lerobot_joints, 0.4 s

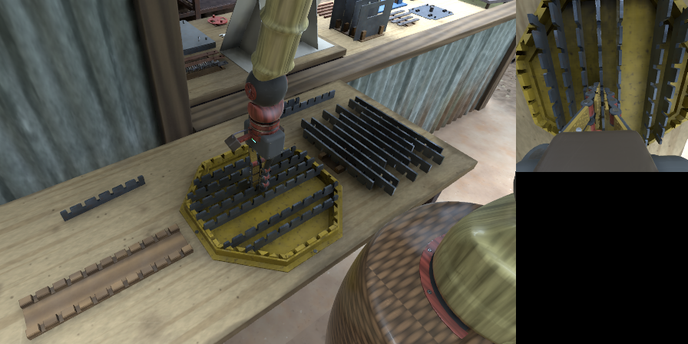R joints -6 33 29 103 0 14 91, 522 48 42, 0 0 -100, -100 -9 0, 6. Torso joints 385. Base. Camera 13 376 662, 61 -38 -69, -50 -86 3
{"j1.pos": -5.6, "j2.pos": 33.3, "j3.pos": 28.9, "j4.pos": 102.9, "j5.pos": -0.4, "j6.pos": 14.4, "j7.pos": 90.7, "grip.pos": 4, "t1.pos": 384.6, "forward.pos": 0.0, "left.pos": 0.0, "turn_left.pos": 0.0}

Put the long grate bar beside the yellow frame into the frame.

{"j1.pos": -5.7, "j2.pos": 33.4, "j3.pos": 28.9, "j4.pos": 102.8, "j5.pos": -0.6, "j6.pos": 14.5, "j7.pos": 91.0, "grip.pos": 14, "t1.pos": 384.6, "forward.pos": 0.2, "left.pos": 0.0, "turn_left.pos": 0.0}
